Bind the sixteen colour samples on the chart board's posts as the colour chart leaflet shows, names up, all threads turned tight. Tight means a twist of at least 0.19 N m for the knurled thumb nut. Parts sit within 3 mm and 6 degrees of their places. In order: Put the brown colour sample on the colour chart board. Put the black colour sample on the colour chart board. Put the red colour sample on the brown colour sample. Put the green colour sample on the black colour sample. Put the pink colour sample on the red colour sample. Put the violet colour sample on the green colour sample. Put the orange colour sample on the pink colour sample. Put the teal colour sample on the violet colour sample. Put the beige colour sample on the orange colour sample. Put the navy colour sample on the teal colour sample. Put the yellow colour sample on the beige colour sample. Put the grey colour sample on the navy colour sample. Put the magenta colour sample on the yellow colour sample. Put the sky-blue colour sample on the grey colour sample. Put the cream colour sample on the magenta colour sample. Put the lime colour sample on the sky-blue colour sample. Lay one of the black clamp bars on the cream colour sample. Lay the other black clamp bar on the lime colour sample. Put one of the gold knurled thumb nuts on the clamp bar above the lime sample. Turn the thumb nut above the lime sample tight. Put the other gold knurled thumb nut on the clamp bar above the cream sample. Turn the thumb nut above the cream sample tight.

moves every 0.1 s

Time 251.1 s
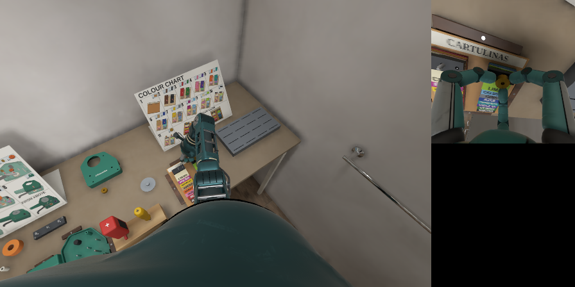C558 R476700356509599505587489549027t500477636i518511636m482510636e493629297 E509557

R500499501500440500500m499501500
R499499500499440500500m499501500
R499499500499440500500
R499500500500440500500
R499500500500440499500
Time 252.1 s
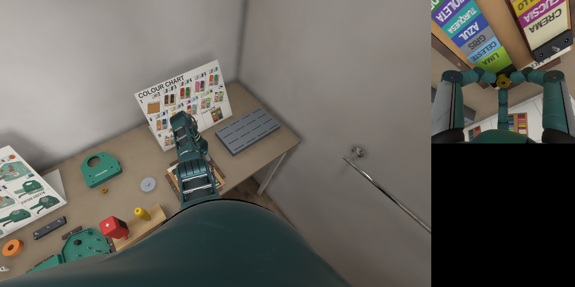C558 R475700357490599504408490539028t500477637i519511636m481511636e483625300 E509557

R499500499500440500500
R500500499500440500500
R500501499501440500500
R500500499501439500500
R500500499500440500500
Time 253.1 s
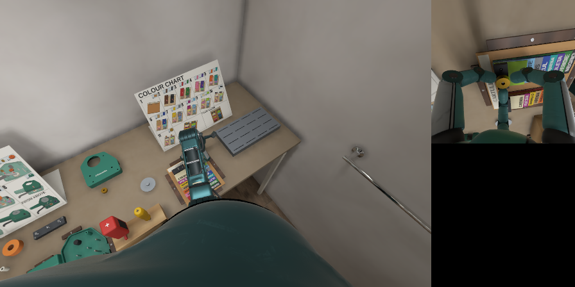C558 R475700356500600490497490401028t500478637i519511636m481511636e490640280 E509557

hold
hold
Rt500501500
R500500499500501500500
R500501499500507500500t500505497i493496496m506496497
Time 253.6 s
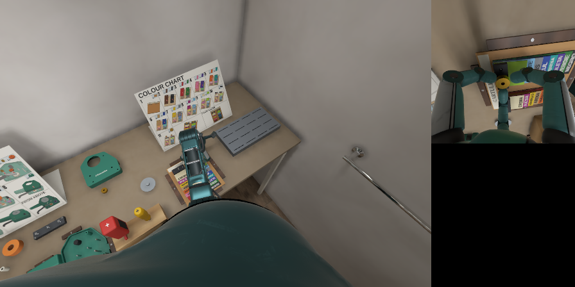C558 R475700356500600490495490401028t500478637i519511636m481511636e490640280 E509557

R500501500499526500500t500502500i498499500m501499501
R500500500499546500500t500503498i496498498m504498498
R499500501500556500500t500508496i491495494m510494494
R500500501501559500500t500512492i485491489m516491488
R500500500500560500500t500511493i487493491m513492490
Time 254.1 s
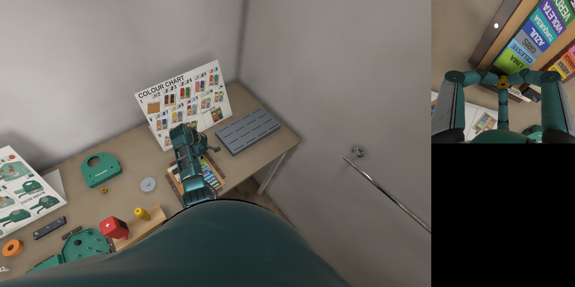C558 R475700356491599494419490442019t500482635i515509634m485509634e486637285 E509557

R500499500500560500500t500509495i489493493m511493492
R500499500500560499500t500507496i490494494m510494493
R500499500500560499500i491495494m509495493
R500499501500560500500t500506496i492496495m508496494
R500499501500560500500t500505497i494496496m507496495
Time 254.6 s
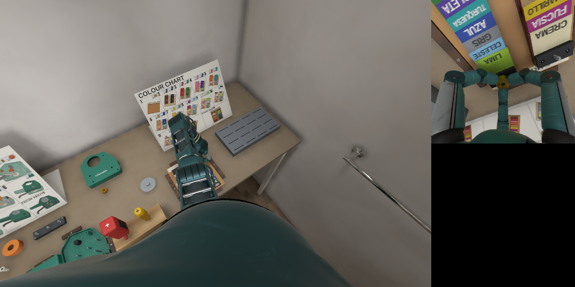C558 R475700356491599505412490547019t500482635i515509634m485509635e483626299 E509557

R501499501500560500500i494497497m506497496
R501500501500560500500t500504497
R501500501500561501500
R501499500500561501500t500504498i495497497
R501499500500560501500
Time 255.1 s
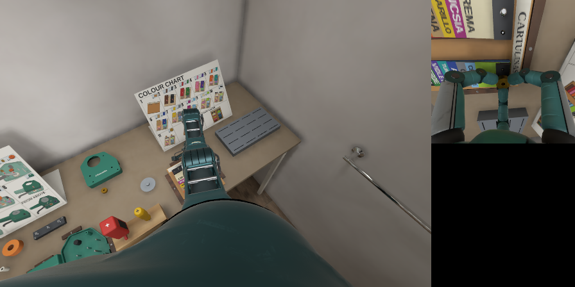C558 R476700356501599510503490599019t500481635i515509635m485509635e486619307 E509557

R501500500500560501500
R501500500501560501500m505498497
R501500500501561500500
R501500500501561500500
R501500500501560501500i495497497
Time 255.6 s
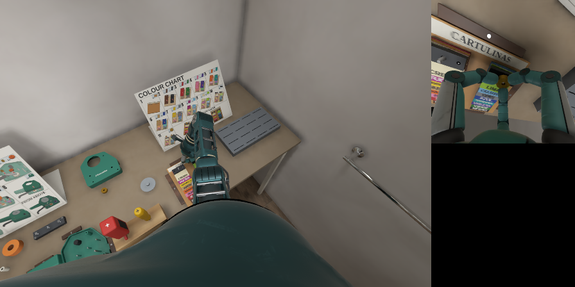C558 R476700356510599503591489541019t500482635i516509635m485509634e493628298 E509557

R501500500501560501500m504498497
R501500500501561500500
R501500499502561500500i496497497
R501500499502560500500
R500500499502559500500
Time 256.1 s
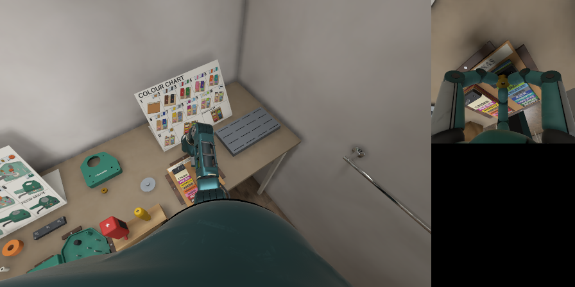C558 R476700356508599492577489437019t500481635i516509635m485509634e494638285 E509557

R500500499502556499500
R501500500502538499500t500504497i495496497m504498498
R501500500502516499500
hold
Rt500505497i495496497m505498498
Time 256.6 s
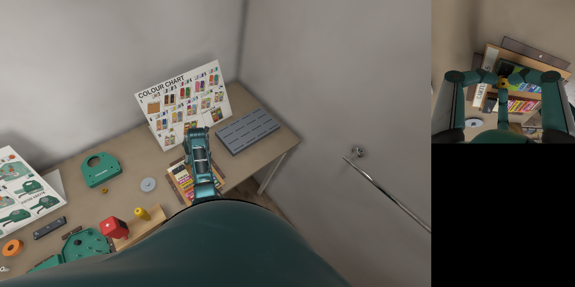C558 R476700356504599490541489409019t500481635i516509635m485509634e492640280 E509557

Rt500504497i495497497m504498498
R501499500501498500500t500502499i498499499m502499499
R501499500500496500500t500499500i501500500m499500500
R501499500500479500500
R501500499500457500500t500498500i502501500m498501500
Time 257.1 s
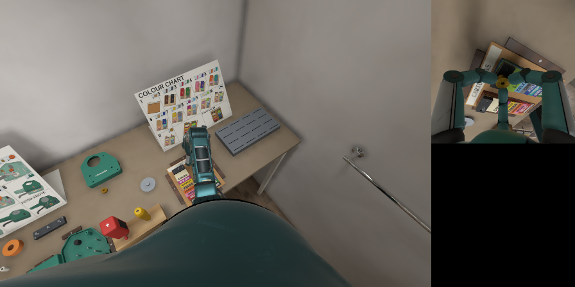C558 R476700356507599492560489421022t500480636i516510635m484509634e493640281 E509557

R501500500500445500500
R501500501500441500500
R501500501500440501500
R500499501500440501500t500500499
R500499501500440500500
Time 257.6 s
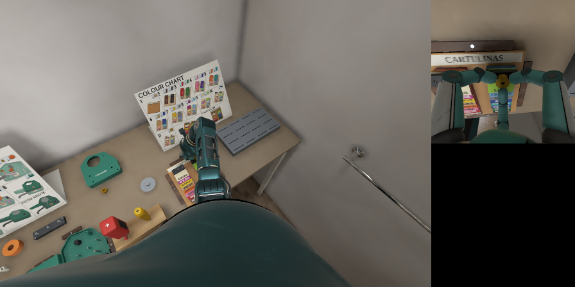C558 R476700356510599502598489517025t500478635i518510635m483510634e494634291 E509557

R500499501499440500500t500499500
R500500501499440500500
R500500502499440500500m499500501
R499499501500439500500t500500501i501501501m499501501
R499499500500439500500
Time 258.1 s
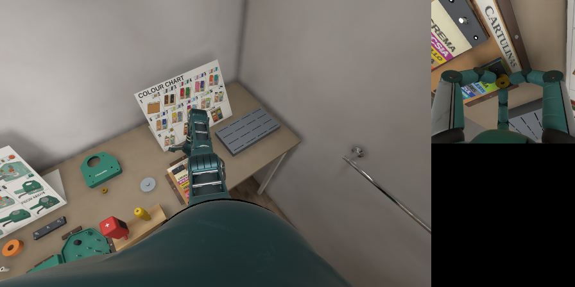C558 R476700356503599510527489596026t500478636i518511635m482510635e490622304 E509557

R499500500500440499500
R499499500500440499500m499501501
R499499500500440500500
R499500500499440500500
R499500500500440499500
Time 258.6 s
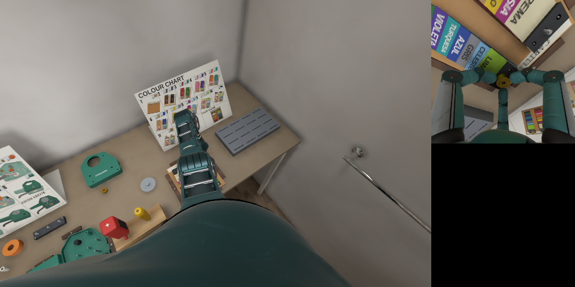C558 R475700357492599506426490567027t500478636i519511636m481511636e484621305 E509557

R499500500501440499500
R499500499501440500500
R499500499500440500500
R500501499500440499500
R500501499501440500500
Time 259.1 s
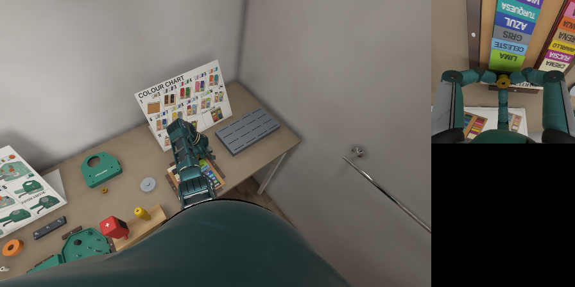C558 R475700356491599495408490463027t500478636i519511636m481511636e484632291 E509557

R500500499501440500500
R500500499501440500500
R500500499500441500500
R501500499500443500500
R501500501501458501500
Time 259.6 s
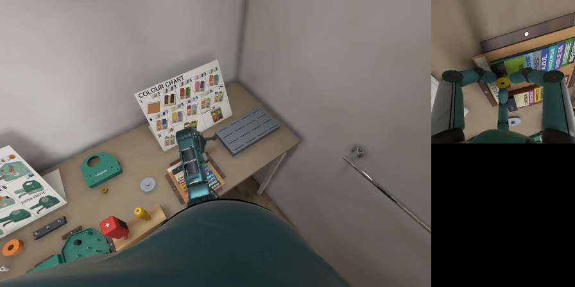C558 R475700356500599490488490401027t500478636i519511636m481511636e489639281 E509557

R501500501501481501500
hold
hold
R500501499500500500500
hold
R500500500t500504500i498499500m502499500
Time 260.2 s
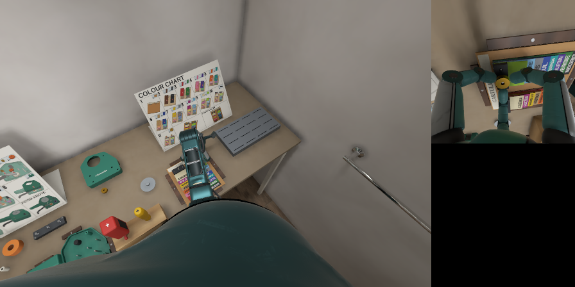C558 R475700356500600490497490401027t500478636i519511636m481511636e490640280 E509557

R500500500500502500500t500503499i498499499m503498499
R500500500500509500500t500508496i490494494m510494494
R500500499499528500500t500500499i499500500m501499500
R500500500499547500500t500504498i495497498m505497497
R500500500500557500500t500507496i493496496m509495495
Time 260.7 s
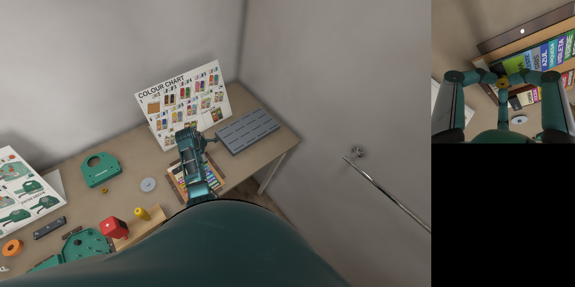C558 R475700356496599490460489409021t500481636i516509635m484509635e488639282 E509557

R500500500501560500500t500509495i491495494m510494493
R500500501500560500500i491495494m510494493
R500500501500560500500i492495495m509494494
R500500501500560499500t500507496i493496496m508495495
R500500501499560500500t500506496i494496496m507496495
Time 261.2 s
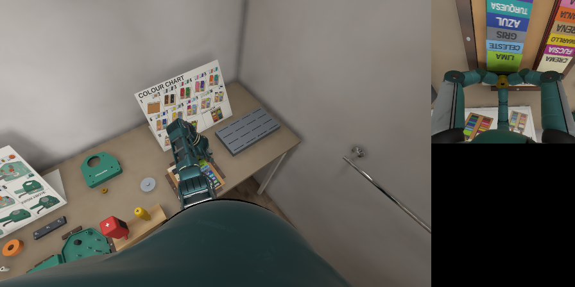C558 R475700356490600500401490495019t500481636i515509634m484509635e483631293 E509557

R501500501499560501500t500505497i495497497m506496496
R501500501500560500500i496497497m505496496
R501500500500561500500m504497497
R501500500500560500500m504497497
R501500500500560501500i497497498m504497497
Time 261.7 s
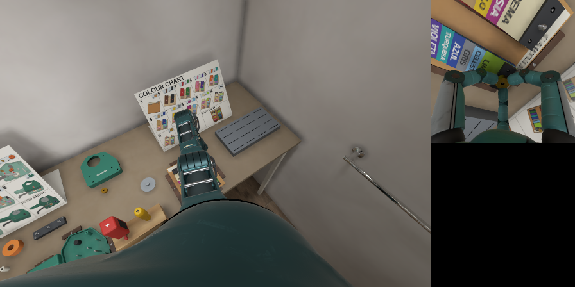C558 R475700356496599509452490587020t500481636i515509634m484509635e484620306 E509557

R501500500500560501500i496497498m504496497
R501500500500560501500m504496497
R501500500500560501500
R501500500501560501500
R501500500501561500500
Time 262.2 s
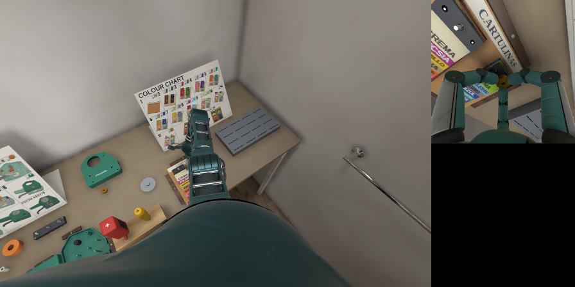C558 R476700356507599508557490582020t500482636i516509635m484509635e491624303 E509557

R501501500501561500500t500504498m504497498
R501501500501561501500
R501501499502561501500i496497497m503497498
R500501499502561500500i496497497m503497498
R500501499502561500500i496497497m502497498
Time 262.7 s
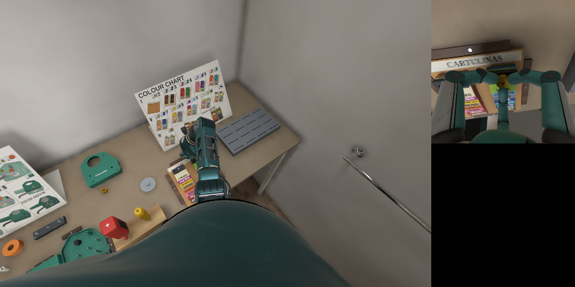C558 R476700356511599497598489485020t500481636i516509635m485509635e494635289 E509557

R501501499502560500500i496497497m502497498
R500501499502559500500i496497497m502497498
R500501499501555500500i496496497m503497498
R500500500502536500500t500504497i496496497m503497498
R500500500502515499500i496496497m503497498
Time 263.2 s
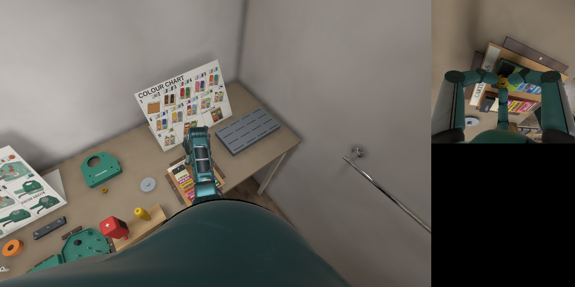C558 R476700356504599490544489411020t500481636i516509635m485509635e493640281 E509557

Ri496496497m503497498
Rt500503498i498497498m501498500
Rt500502499i498498499m500498500
R501500500500498500500t500501500i499499500m500499500
R501500500500494500500t500499500i501500500
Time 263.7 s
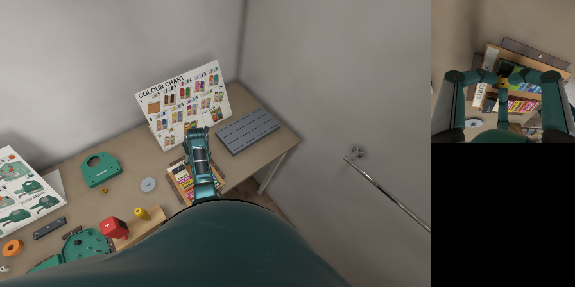C558 R476700356504599491542490410020t500481636i516509635m484509635e492640280 E509557

R501500500500476500500m499500500
R501500499500455500500t500498500i502501500m498501500
R501500500500444500500
R500500501500442500500
R500500501500442501500t500500499
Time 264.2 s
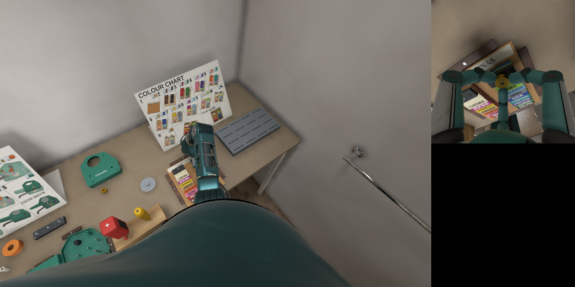C558 R476701356510599496593489465025t500478636i518510635m482510635e494637286 E509557

R500499501500442501500
R501499501500442500500
R500500501500442500500
R500500501499442500500
R500499501499442500500t500499501i501501501m499501501
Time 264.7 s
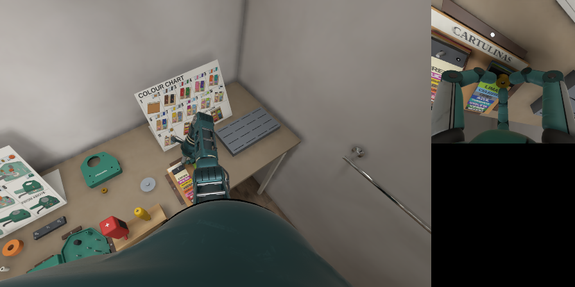C558 R476701356508599507575489565025t500478636i518510635m482510635e492627299 E509557

R499499501499442500500
R499499501500442500500
R499499500500442500500
R499500499500442499500
R499500500500442499500
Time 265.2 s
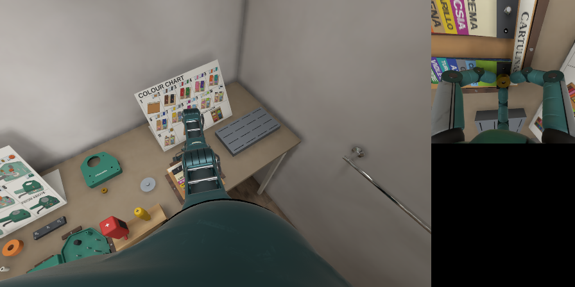C558 R476700356498599510478489597027t500477636i519511636m481511636e486619307 E509557

R499500500500442500500
R499500500500442500500
R499500500500442499500
R499500500500442499500
R500500499500443499500
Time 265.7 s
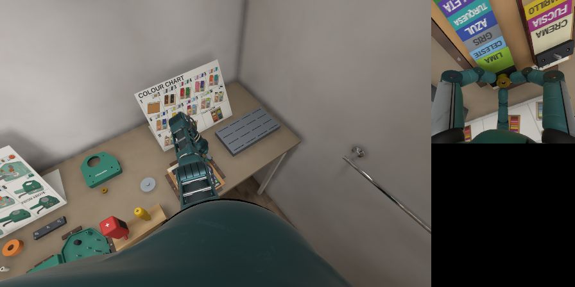C558 R475700357490599502404490526027t500477636i519511636m481511636e483627298 E509557

R500500499501451500500m499501500
R500500499501462500500
R500500499500479500500
R500500499500492500500
hold
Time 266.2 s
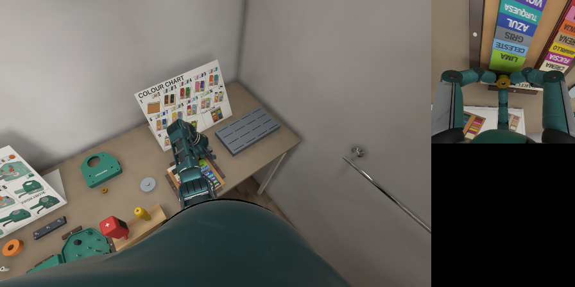C558 R475700356491600497405490470028t500477636i519511636m480511636e484633290 E509557

hold
R500501500500502500500t500503500i498499500m502499500
R500501500500508500500t500505500i496498500m504498500
R500501500500527500500t500505500
R500501500500546500500t500501500i499500500m502499500
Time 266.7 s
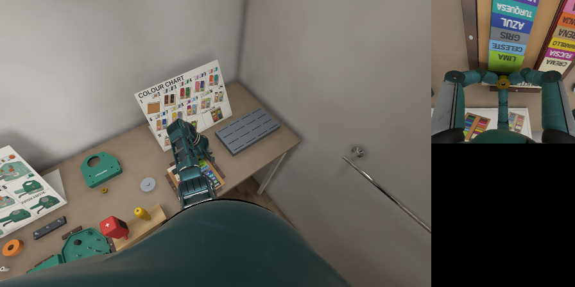C558 R475701356490599499401490487022t500481637i516510636m483510636e483631292 E509557

R500500501500556500500t500505496i492496495m508495495
R500500501500558500500t500511492i484491488m516491488
R501500501499559500500t500514490i481489484m518490485
R502499500499559500500t500512492i484491487m515491488
R502498500500558500500t500510493i485491489m514492489
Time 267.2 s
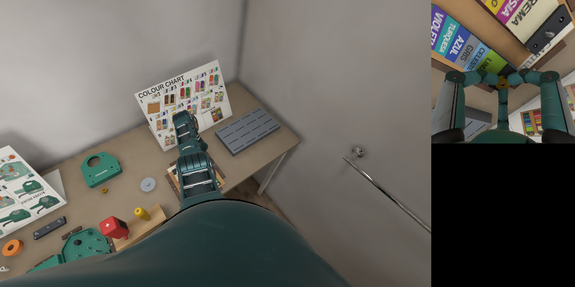C558 R475701356494599508440490580018t500483635i515509635m485509635e484620305 E509557

R501498500500558501500t500509494i486492490m513493490
R501499499500558501500t500508495i487493491m512493491
R501499499500559501500i488493491m511494491
R501499499500559501500i489493492m511494492
R501499499500558501500t500507496m510494493
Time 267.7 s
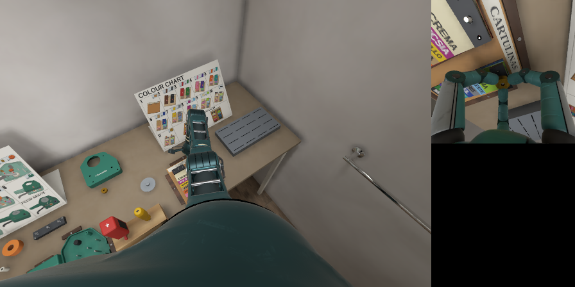C558 R476701356505599509542489590018t500482635i515509635m485509635e490622304 E509557

R501499499500558501500i489494492
R501499499501559501500
R501499499501558500500i490494493m509495493
R501499499501558500500
R501499499501558501500t500506496i491494493
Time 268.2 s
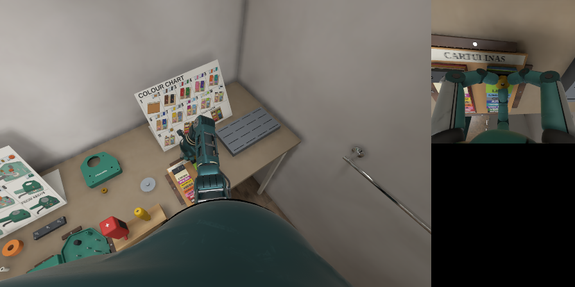C558 R476701356511599500599489506019t500482635i515509635m485509635e494633292 E509557

R501499499502559501500i491494493
R501499499501559500500i491494493
R500499499501557500500i491494493
R500499500502548499500
R500499500502537499500t500508496i490493493m509494493
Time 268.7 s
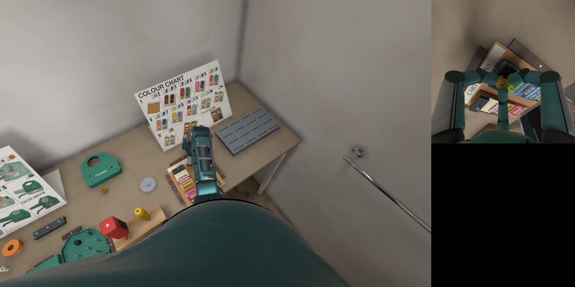C558 R476701355506599491558489419019t500482635i515509635m485509635e493639281 E509557

R500499500502521500500i490493492
R500499500501508500500i490493492
Rt500508495i490493492
Ri490493492
Ri490493493
Rt500507496i490493493
R501498500i490493493
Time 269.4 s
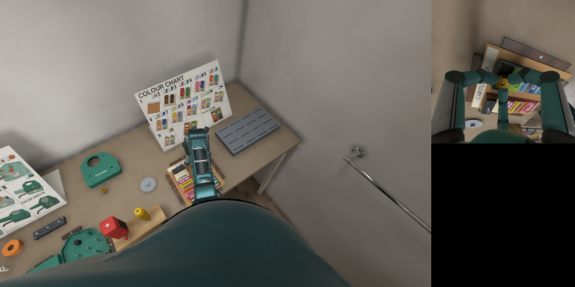C558 R476701356504599491542490410019t500482635i515509635m485509635e492640280 E509557

R501498499i491493493m509494494
Ri491493493m508494494
Ri491493493
Ri491493493
Ri491493493
R500498499500500500500t500504498i495496497m504497497
R501497499500499500500t500500499i499500500m501500500
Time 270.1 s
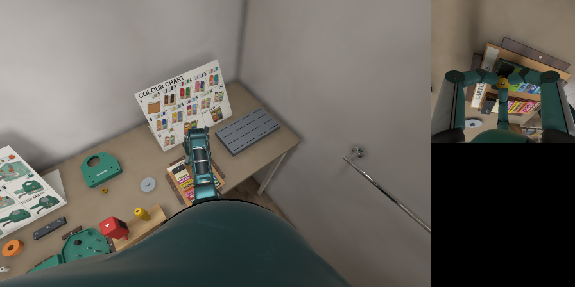C558 R476701355504599491542490410019t500481636i515509636m485509635e493640280 E509557

R501497500500496500500t500499500i501500500m499500500
R501498500500492500500t500499500i501501500m499501500
R501499500500479500500t500499499i502501499m498501499
R501501499500460500500t500498499
R500501499500447500500m498501500
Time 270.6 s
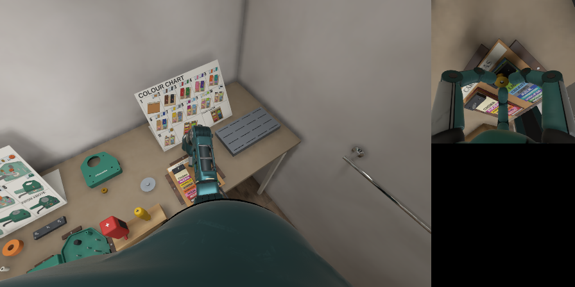C558 R476700356508599494577490437025t500478636i517510635m483510635e494639282 E509557

R500500500500443500500
R500499501500442500500
R500499502500442500500i501501500
R500500502499443500500
R500500501499443500500t500500501
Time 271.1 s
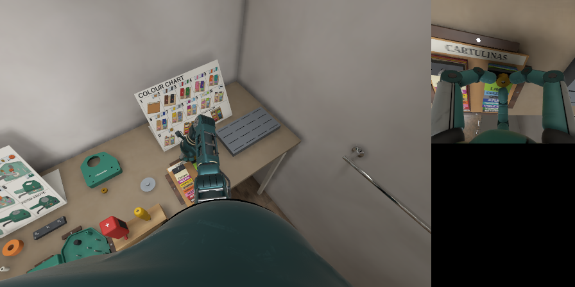C558 R476700356510599504592489537026t500478635i519511635m482510635e494632294 E509557

R500499500499449501500i501500501
R500499500499459501500m499501501
R500499500500473500500
R499500500500488500500
hold
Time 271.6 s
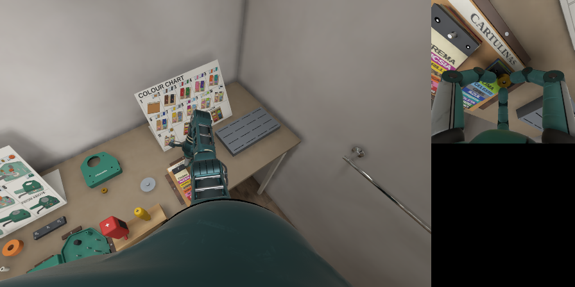C558 R476700356506600508561490579028t500478636i519511636m481511636e492625302 E509557

hold
hold
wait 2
R501501501
hold
hold
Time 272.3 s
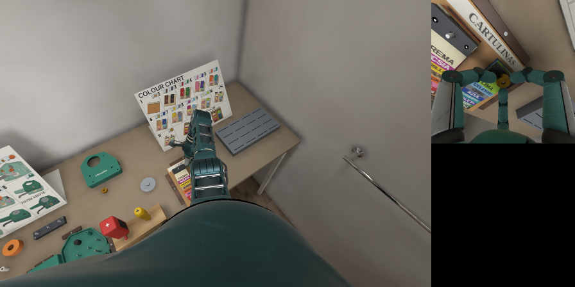C558 R476700356506600508561490578028t500478636i519511636m481511636e492624302 E509557

hold
R500500500500501500500t500505500i496498500m504498500
R500500499500504500500
R500501499500508500500t500505500i496498500m504498500
R500501500500514500500t500502498i495497497m504498498
R500501500500527500500t500509493i485492489m513493490
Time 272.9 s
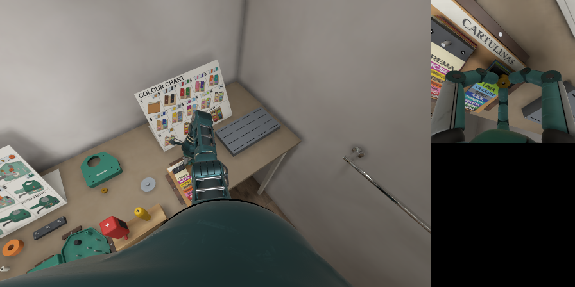C558 R476701357507599507574490567021t500481636i517510636m484509636e492626301 E509557

R501501500500539500500t500516488i478487480m520488481
R501501499500545500500t500516488i478487481m521488481
R500500499501547500500t500516489i479488482m520489482
R500500499501548500500t500514490i480489484m519489484
R500500499500547500500i481489485m518489485
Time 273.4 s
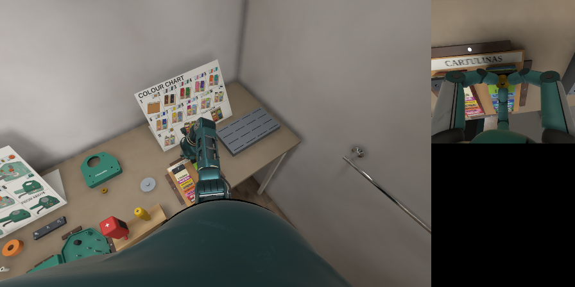C558 R476701356511599499599489491018t500482635i515509635m485508635e494634291 E509557

R500500499500547500500t500513491i482490486
R500500499501547500500m517490486
R500500500501548500500
R501500500501546500500t500512492i483490487m516491487
R501500500501539500500
